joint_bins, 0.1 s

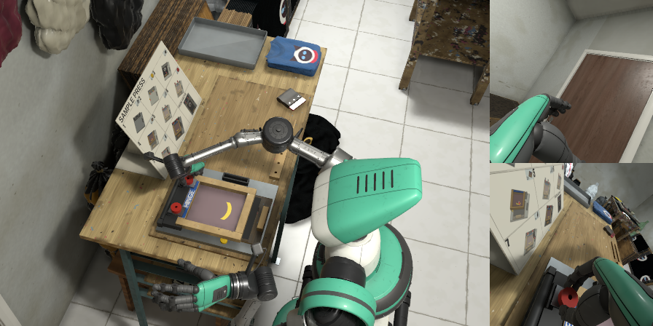R joints 112 18 -110 61 82 -109 134, 609 -211 85, 1 -1 -100, -14 -99 0, 26, tips 15 24 124, 23 64 126, 7 66 125, -10 42 56, -22 41 51. L joints 57 14 8 144 -11 -93 67, 450 325 457, 99 -12 -9, -15 -89 -44, 96, tips 15 12 123, 21 -106 124, 4 -106 125, -13 -107 122, -28 -104 102. Torso joints 221. Base. Camera 166 878 1640, 14 -61 -78, -96 -26 4

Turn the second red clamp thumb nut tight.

127 116 117 102 146 123 139 28 127 122 131 129 131 130 128 130 129 128 128 128 128 128 128 128 128 128 128 128 128 128 255 128 128 128 128 128 128 128 128 128 128 128 128 128 128 128 128 128 128 128
